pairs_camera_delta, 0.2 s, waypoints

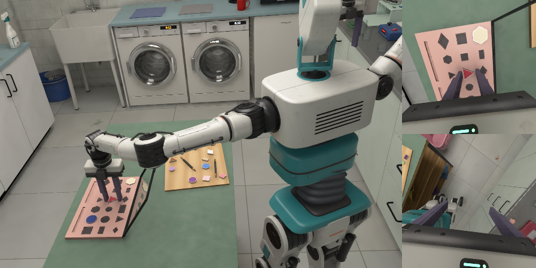R 551 -344 1476, 8 83 55, 92 -27 27, 128. L -329 237 1398, 8 83 55, 100 -4 -9, 41. Base. Camera 963, -8 -83 -55

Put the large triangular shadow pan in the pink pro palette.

R: position x=+0 y=+0 z=+0 | L: position x=+1 y=-17 z=+1 rotation rx=+0.1 ry=+0.2 rz=+0.2 | base forward=+0 left=+0 turn_left=+0.0
